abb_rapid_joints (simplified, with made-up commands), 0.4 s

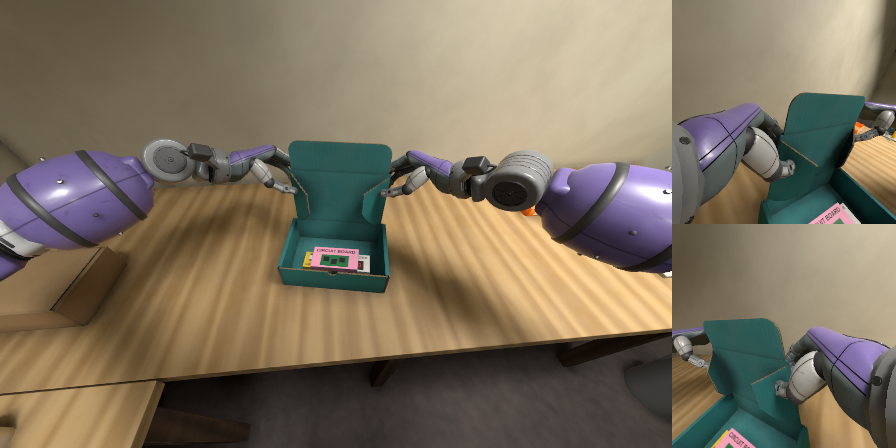R joints 90 63 -73 112 72 -24 57, 545 -100 188, 8 74 -67, 97 10 22, 13, tips 15 36 122, 20 62 124, 4 65 124, -12 65 122. L joints 88 55 -66 98 105 -32 18, 563 87 186, -8 -74 -67, -94 28 -21, 24, tips 15 -31 123, 21 -68 125, 4 -71 125, -12 -67 121. Torso joints 441. Base. Head 0 46. Camera 162 0 476, 69 0 -72, 0 -100 0
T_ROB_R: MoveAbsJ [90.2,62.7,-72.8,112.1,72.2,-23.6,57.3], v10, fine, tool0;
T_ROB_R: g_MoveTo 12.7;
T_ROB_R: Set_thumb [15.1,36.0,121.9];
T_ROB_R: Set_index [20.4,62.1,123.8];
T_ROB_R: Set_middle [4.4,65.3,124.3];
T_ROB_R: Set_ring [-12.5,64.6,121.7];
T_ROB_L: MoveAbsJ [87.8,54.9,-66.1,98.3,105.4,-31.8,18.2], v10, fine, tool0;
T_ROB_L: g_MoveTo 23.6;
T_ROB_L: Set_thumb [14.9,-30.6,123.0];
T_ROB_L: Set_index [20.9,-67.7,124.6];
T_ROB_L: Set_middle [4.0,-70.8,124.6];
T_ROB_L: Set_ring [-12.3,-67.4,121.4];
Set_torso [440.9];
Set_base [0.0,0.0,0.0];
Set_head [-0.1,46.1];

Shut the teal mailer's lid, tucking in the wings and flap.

T_ROB_R: MoveAbsJ [88.8,60.6,-70.3,113.4,62.5,-30.9,73.1], v30, fine, tool0;
T_ROB_R: g_MoveTo 0.0;
T_ROB_R: Set_thumb [17.6,58.0,112.2];
T_ROB_R: Set_index [20.5,46.6,118.1];
T_ROB_R: Set_middle [4.4,58.6,121.5];
T_ROB_R: Set_ring [-12.5,64.9,121.7];
T_ROB_L: MoveAbsJ [92.1,54.8,-71.4,100.2,94.8,-31.7,36.6], v60, fine, tool0;
T_ROB_L: g_MoveTo 17.2;
T_ROB_L: Set_thumb [15.9,-33.8,123.1];
T_ROB_L: Set_index [21.0,-65.7,124.9];
T_ROB_L: Set_middle [4.1,-68.8,124.7];
T_ROB_L: Set_ring [-12.3,-64.4,121.4];
Set_base [0.0,0.1,0.0];
Set_head [0.0,46.1];
